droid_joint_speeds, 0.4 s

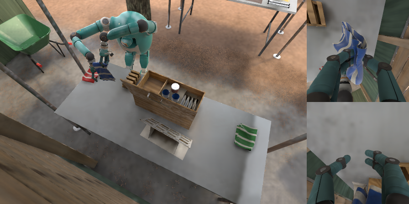R joints 87 70 -65 106 76 -66 -98, 572 -194 140, 35 18 -92, -87 43 -25, 34, tips 0 -26 145, 12 25 147, -12 25 146. L joints 148 35 -104 80 -71 65 59, 575 -63 368, 45 -12 -88, 86 -20 47, 1, tips 0 12 146, 12 -7 147, -12 -7 146. Torso joints 425. Base. Camera 1388 585 1382, -47 -14 -87, -22 97 -3

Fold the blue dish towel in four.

[0.01, 0.00, 0.00, 0.02, -0.01, -0.01, 0.02, 0.73, 0.000, 0.000, 0.000, 0.000, 0.000, 0.000, 0.000, 0.000, 0.000, 0.01, 0.02, 0.00, 0.03, 0.00, 0.00, 0.01, 1.00, 0.000, 0.000, 0.000, 0.000, 0.000, 0.000, 0.000, 0.000, 0.000, 0.000, 0.003, -0.006, -0.315]
